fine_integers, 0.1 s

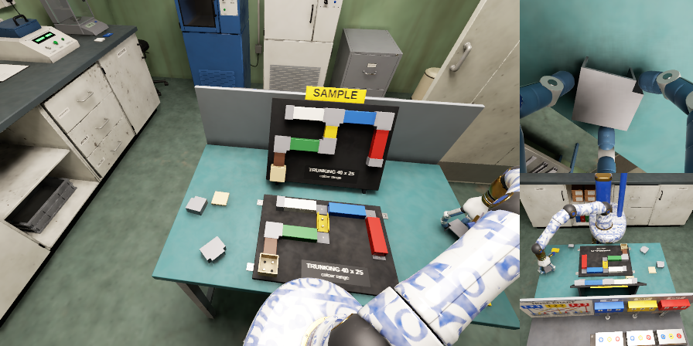R 467 -458 890, -1 -1 -100, 97 26 -2, 66, tips 0 -41 147, 35 21 147, -35 20 147. Base. Camera 17 160 1598, 65 8 -76, 12 -99 0
46744,-45787,88953,-19139,-24879,288,6560,0,-4087,14654,3531,2069,14681,-3517,2029,14700,0,0,0

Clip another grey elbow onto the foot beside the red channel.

46749,-45791,88799,-19137,-24880,288,3940,0,-2887,14654,2431,1469,14681,-2587,1471,14697,-4,-11,0
